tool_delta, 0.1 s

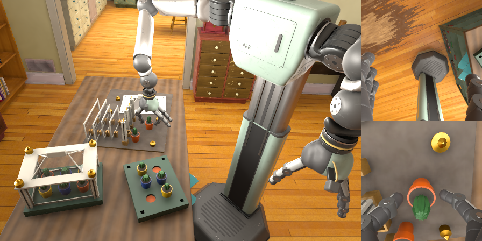R -105 796 1000, 0 100 0, 99 0 -14, 52, tips 0 -36 145, 23 103 129, 0 33 147, -23 102 129. L 320 469 365, 1 100 0, -91 0 41, 126, tips 0 76 145, 23 -74 147, 0 -74 147, -23 -74 147. Base. Camera 847, 4 61 79, 100 -6 0

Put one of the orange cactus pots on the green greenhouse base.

R501500503500500500494t500502500i500501500m500499500r500501500 L500500500 B500500500
